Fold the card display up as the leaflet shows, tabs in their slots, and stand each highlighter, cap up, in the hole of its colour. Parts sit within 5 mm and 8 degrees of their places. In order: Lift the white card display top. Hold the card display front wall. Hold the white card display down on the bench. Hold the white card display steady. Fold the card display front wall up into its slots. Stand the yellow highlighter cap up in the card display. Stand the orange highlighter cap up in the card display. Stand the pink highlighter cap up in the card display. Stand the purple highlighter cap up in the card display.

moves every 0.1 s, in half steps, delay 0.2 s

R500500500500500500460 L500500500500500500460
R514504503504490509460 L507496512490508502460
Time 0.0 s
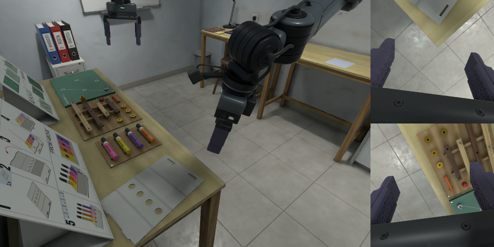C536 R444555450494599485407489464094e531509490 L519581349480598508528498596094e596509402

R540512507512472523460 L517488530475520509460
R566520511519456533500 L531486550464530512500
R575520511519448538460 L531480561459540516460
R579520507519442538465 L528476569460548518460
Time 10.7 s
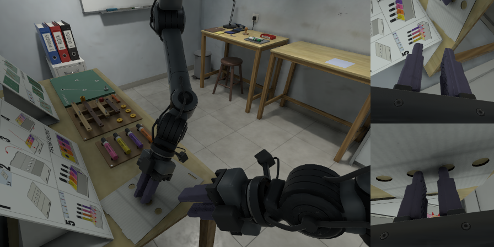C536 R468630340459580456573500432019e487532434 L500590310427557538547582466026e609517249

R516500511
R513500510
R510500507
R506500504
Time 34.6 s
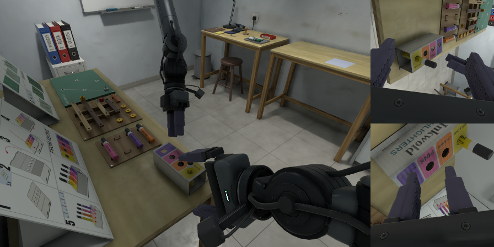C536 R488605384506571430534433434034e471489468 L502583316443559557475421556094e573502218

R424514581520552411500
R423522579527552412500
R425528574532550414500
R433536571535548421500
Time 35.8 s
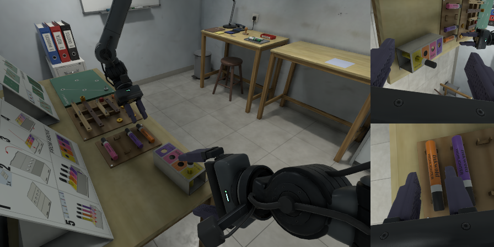C536 R456616417545567440420500440034e459499456 L502583316443559557475421556094e573502218

hold
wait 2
R503514497
R507530490
R509540485
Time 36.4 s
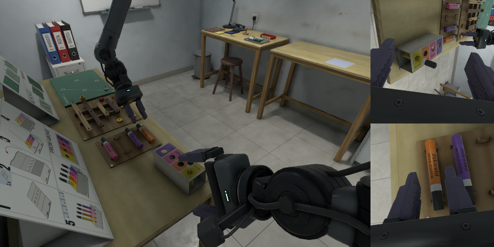C536 R457617417545567441420500440034e459500456 L502583316443559557475421556094e573502218

R508544488
R506536493
R502524495
R499512498 L500500500
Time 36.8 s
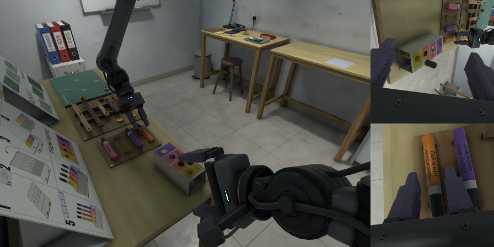C536 R458626414545567440420500440034e459508449 L502583316443559557475421556094e573502218

hold
hold
R500500500500500500475
hold
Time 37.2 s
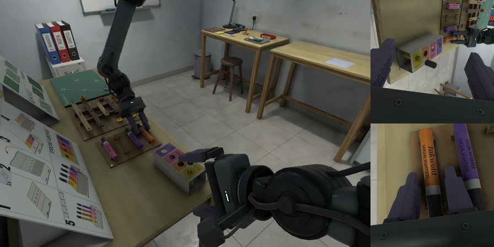C536 R459628414545567440420500440034e459510447 L502583316443559557475421556094e573502218

hold
hold
hold
hold
hold
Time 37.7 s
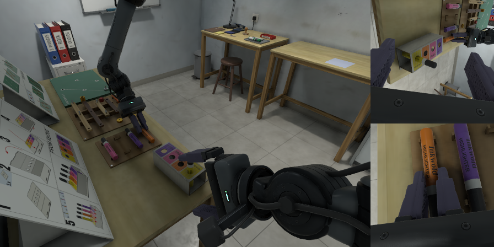C536 R459628414545567441420501440017e459510447 L502583316443559557475421556094e573502218

hold
R500492500
R501480497499498503500
R504462494494494511500
R511446484487488521500e514432562
R524436470478476540500e514414566
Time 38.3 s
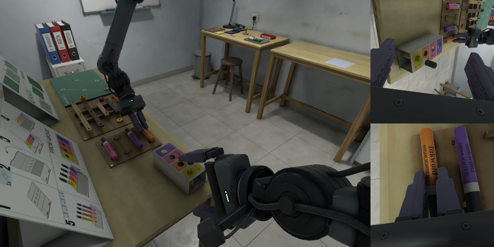C536 R459623413544567440421496438017e461505453 L502583315443559557475421556094e573502218

R533430451468466557500e510408559
R543432438467458569500
R546438430466454578500
R550444426471450583500
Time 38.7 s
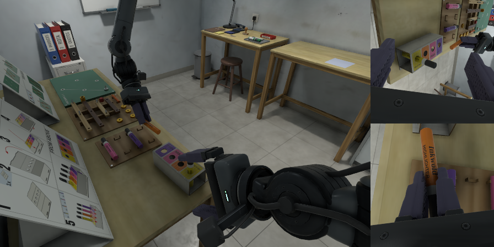C536 R466609403531570436449456426017e462486465 L502583316443559557475421556094e573503218

R555452426478450584500
R555460426485450585500
R554468428491448585500
R553476431497448582500
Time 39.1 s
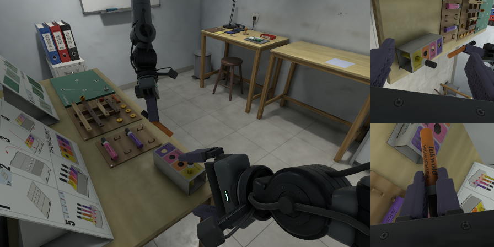C536 R478598387511572432518431430017e463479468 L502583316443559557475421556094e573502218

R549482433503448582500
R547490433508448579500
R546496434512450573500
R540504441512458562500
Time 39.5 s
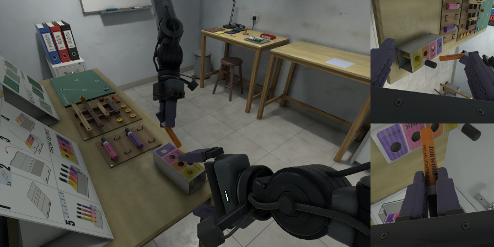C536 R489594371492574433578463449017e473490468 L502583316443559557475421556094e573502218

R529512452510468548500
R518512470508480529500
R507508486
R501506497502498504500
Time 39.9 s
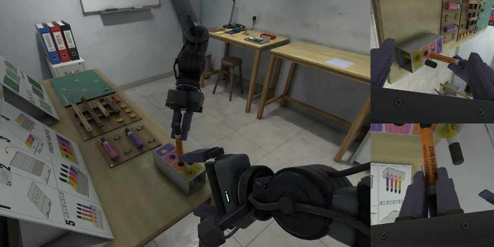C536 R496595361481574436595498470017e486503465 L502583315443559557475421556094e573502218

R500504500
hold
hold
hold
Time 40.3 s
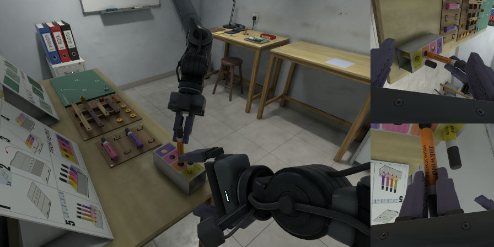C536 R496596360480574436596500471017e487504465 L502583316443559557475421556094e573502218

R500504500
R499506498
R499508498
R500512500
R500518500
R500526500
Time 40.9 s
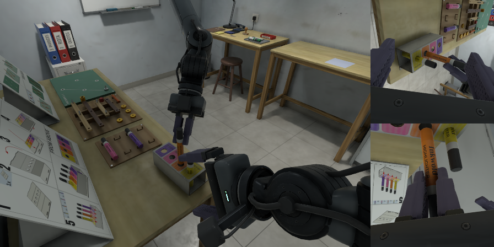C536 R496598360481574436596500471017e487505464 L502583315443559557475421556094e573502218

R499538498
R500550500
R500552500
R500544500
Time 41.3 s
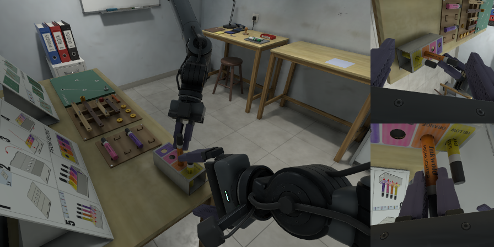C536 R496604360480574436596500471017e489508462 L502583316443559557475421556094e573502218

R501530502
R501516502
hold
hold
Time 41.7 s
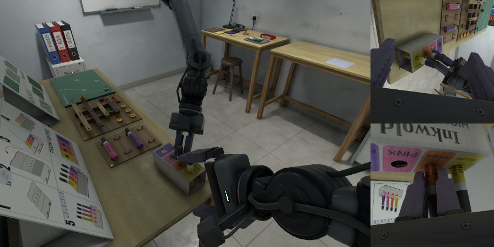C536 R496614360480574436596500471017e491512459 L502583315443559557475421556094e573502218

R498502501500500500511
hold
hold
hold
hold
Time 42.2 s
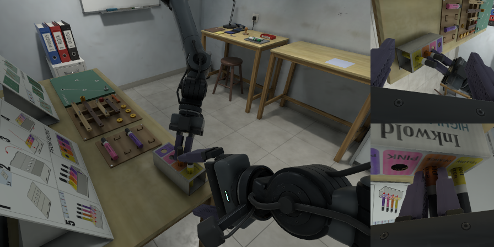C536 R496614360481574436596499471017e491512459 L502583316443559557475421556094e573502218

hold
R503498501
R503494507
R504488518500500500506
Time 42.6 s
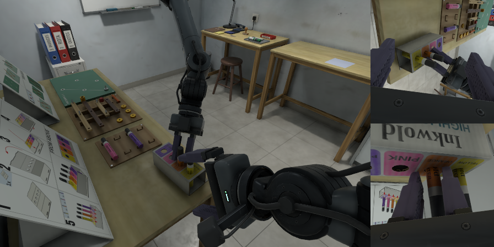C536 R495614360481574436596500471028e491512459 L502583316443559557475421556094e573503218

R501482532499506492500
R494476542496514480500
R472476547491526460500
R451478548488540442500
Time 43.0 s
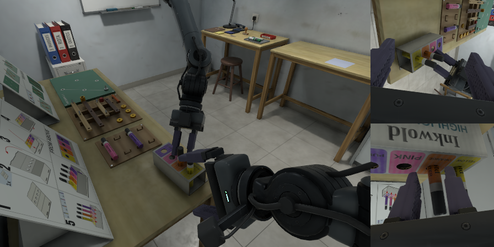C536 R496611365482575436594495467034e488506463 L502583315443559557475421556094e573502218

R430482544488548429500e444438522
R420488542492552423500e447444514
R411494541498554420500
R399498540503556418500
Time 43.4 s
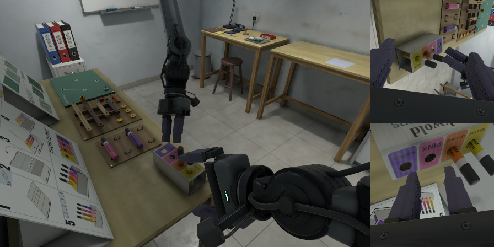C536 R484606376496575434567453443034e476493468 L502583316443559557475421556094e573503218

R390504539509556415500
R386510539515558415500
R388518538522558416500
R392526536529556416500
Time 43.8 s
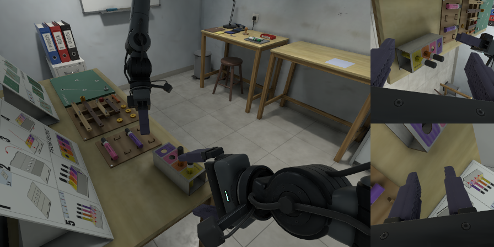C536 R461607385515574435499434425034e466490465 L502583316443559557475421556094e573503218

R405528528529550426500
R425526522529542441500
R439528520527534451500
R454524514521524463500
